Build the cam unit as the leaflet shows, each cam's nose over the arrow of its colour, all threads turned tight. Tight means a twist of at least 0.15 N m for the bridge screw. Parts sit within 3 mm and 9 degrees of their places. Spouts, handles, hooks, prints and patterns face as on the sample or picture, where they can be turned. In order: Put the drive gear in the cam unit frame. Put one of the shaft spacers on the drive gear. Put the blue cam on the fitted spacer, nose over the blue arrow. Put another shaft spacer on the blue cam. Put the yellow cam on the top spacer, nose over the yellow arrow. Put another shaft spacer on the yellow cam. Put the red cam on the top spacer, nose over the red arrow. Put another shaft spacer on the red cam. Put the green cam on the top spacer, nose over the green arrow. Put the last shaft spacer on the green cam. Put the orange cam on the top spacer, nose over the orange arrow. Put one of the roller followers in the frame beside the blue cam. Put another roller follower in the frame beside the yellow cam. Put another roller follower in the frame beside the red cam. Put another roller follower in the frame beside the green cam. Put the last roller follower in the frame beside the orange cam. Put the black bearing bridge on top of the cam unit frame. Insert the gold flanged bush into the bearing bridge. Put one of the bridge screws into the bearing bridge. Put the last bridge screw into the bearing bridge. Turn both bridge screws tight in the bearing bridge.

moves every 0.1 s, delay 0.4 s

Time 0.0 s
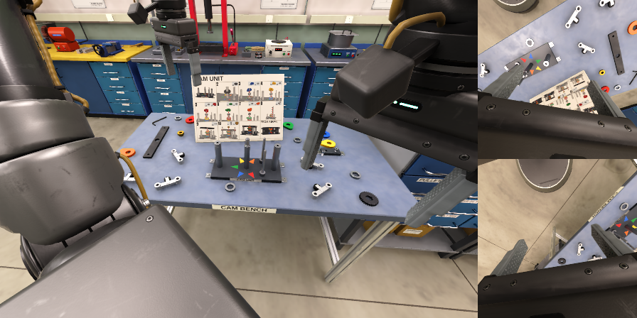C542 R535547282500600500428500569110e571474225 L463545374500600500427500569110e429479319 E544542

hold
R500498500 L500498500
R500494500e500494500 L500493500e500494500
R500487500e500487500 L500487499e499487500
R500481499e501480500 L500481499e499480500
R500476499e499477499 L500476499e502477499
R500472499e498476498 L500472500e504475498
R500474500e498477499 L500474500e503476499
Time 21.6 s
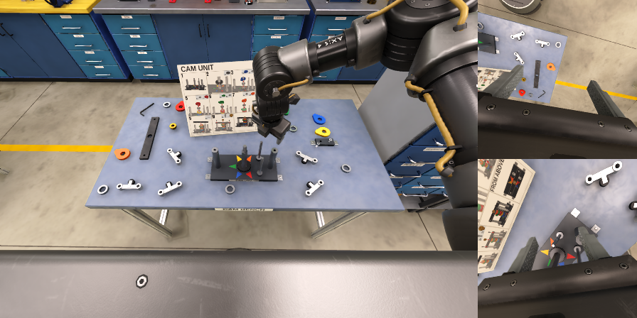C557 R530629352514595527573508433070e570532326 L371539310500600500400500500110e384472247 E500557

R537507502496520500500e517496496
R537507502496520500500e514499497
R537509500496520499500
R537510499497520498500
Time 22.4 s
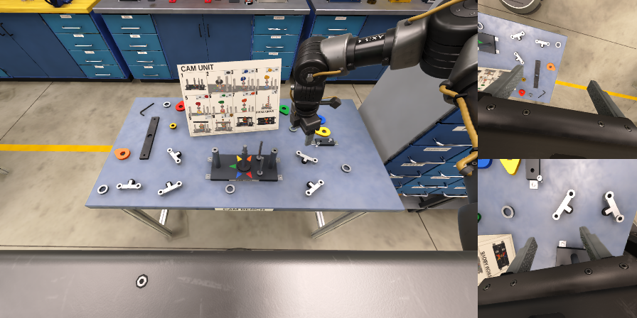C557 R561634356522597505525499403074e588534324 L371539310500600500400500500110e384472247 E500557

R535513493497519495500
R535514493497519495500
R535514492498520494500e508511498
R535515490498520494500
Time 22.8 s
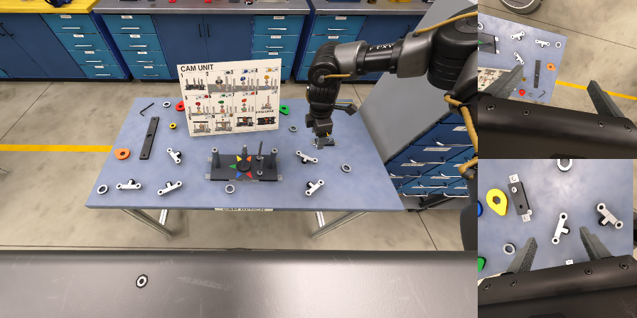C557 R576639354525597494496495400074e595540323 L371539310500600500400500500110e384472247 E500557

R534515490498519493500
R533516489498519493500
R531518488498519492500
R530519487498518492500
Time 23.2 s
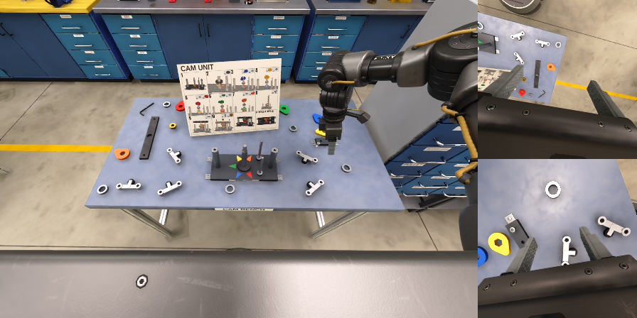C557 R590644351529594483468493406074e598545322 L371538310500600500400500500110e384472247 E500557

R527521487499517492500
R522519489499515493500
R513515493499511494500
R505510497500506496500
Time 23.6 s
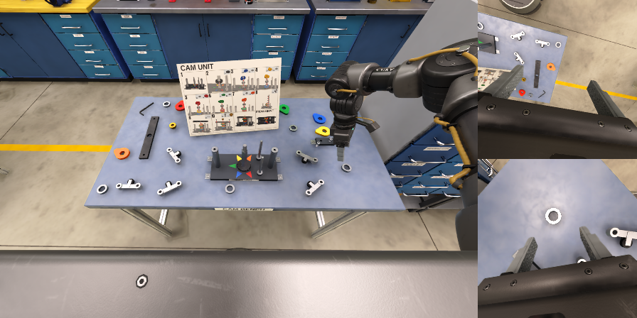C557 R604651347532590471443494418074e600552321 L371538310500600500400500500110e385472247 E500557

hold
hold
hold
hold
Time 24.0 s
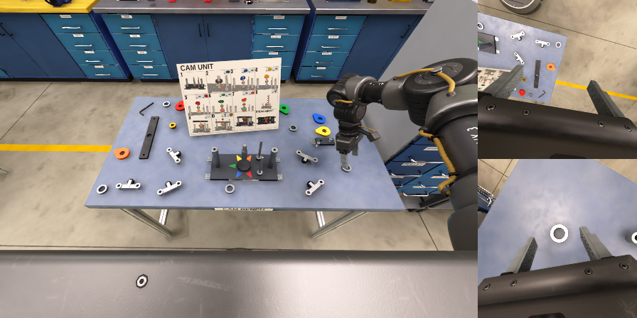C557 R611658343534587464428499431074e599561321 L371538310500600500400500500110e384472247 E500557

hold
hold
hold
R501500500
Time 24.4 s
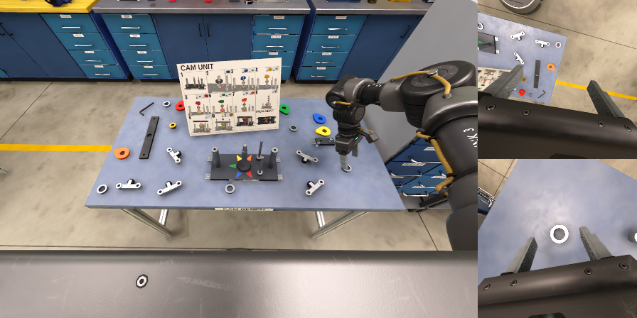C557 R612658343535587464427500431074e598562321 L371538310500600500400500500110e385472247 E500557

R501500500
hold
hold
B504500500
B513500502
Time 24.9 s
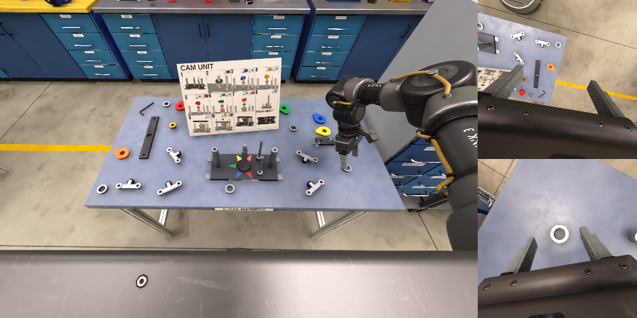C557 R612658343535587464427500431074e599562321 L371538310500600500400500500110e385472247 E500557

B526500504
B539500504
B550500503
B558500505
